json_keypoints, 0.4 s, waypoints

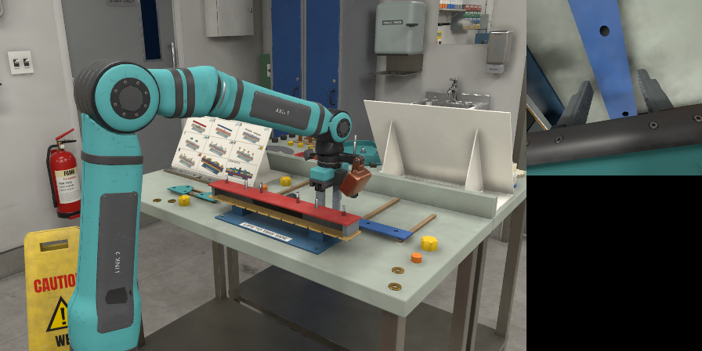R 627 -255 25, 0 0 -100, 97 -26 0, 60. Base. Camera -461 -635 477, 85 44 -30, 46 -89 -3
{"arm": {"points": [627.5, -255.1, 145.5, 588.5, -244.7, 25.6, 666.0, -265.2, 25.4]}, "base": [0.0, 0.0, 0.000]}

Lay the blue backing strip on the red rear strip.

{"arm": {"points": [627.3, -254.8, 141.5, 588.3, -244.4, 21.6, 665.9, -265.0, 21.5]}, "base": [-0.1, -0.1, 0.000]}
